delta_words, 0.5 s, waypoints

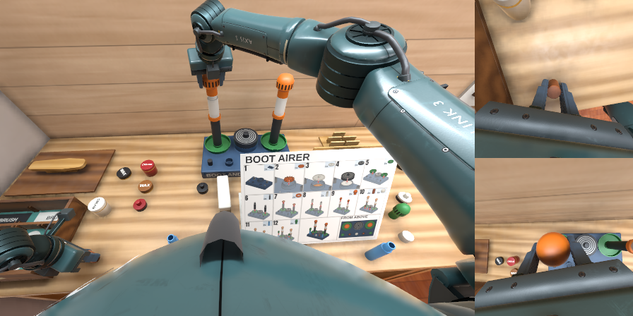R -83 291 565, -13 87 47, 97 1 25, 53. L -419 583 138, 6 98 19, 94 1 -34, 23. Base. Head -3 49. Camera 615, 0 76 65, 100 0 0

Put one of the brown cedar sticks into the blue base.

R down 8 near 1 tipaway 0 close 10 L down 1 near 1 close 3 B500500500 E500500
